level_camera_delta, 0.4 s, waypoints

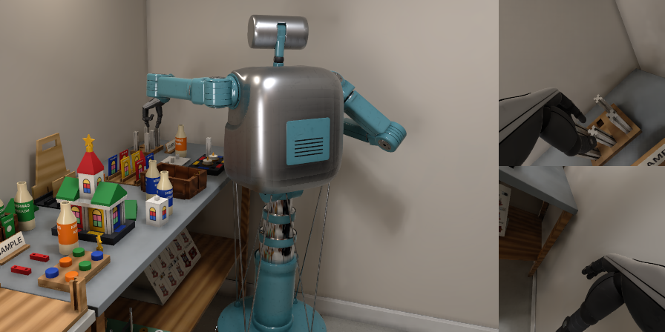R 324 664 2118, 4 100 -8, -49 9 87, 96, tips 15 -12 123, 21 106 124, 4 106 125. L -417 533 2180, 0 100 0, 96 0 -27, 17, tips 15 -25 124, 16 -69 126, 7 -43 74. Base. Camera 664, 1 31 95, 100 -4 0

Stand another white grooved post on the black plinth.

R500500500 L499535500500500500499t500499500i500500500m500500499 B500500500
